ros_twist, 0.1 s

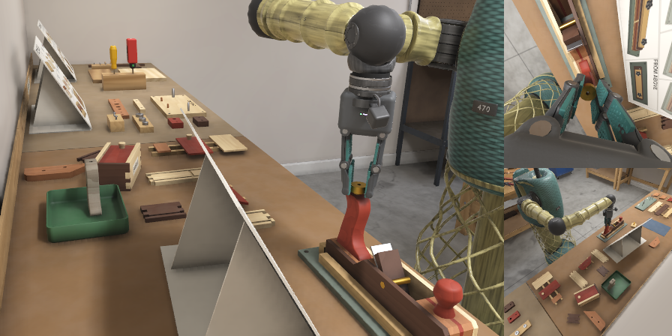R 707 123 1032, 0 0 -100, 65 -76 0, 23. Base. Camera 1277 674 1324, -52 -79 -34, -84 54 3

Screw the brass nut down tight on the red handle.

twist: {linear: {x: 0.000, y: 0.000, z: 0.000}, angular: {x: 0.00, y: 0.01, z: -1.50}}
gripper: {position: 0.013}
cmd_vel: {linear: {x: 0.000, y: 0.000}, angular: {z: 0.00}}
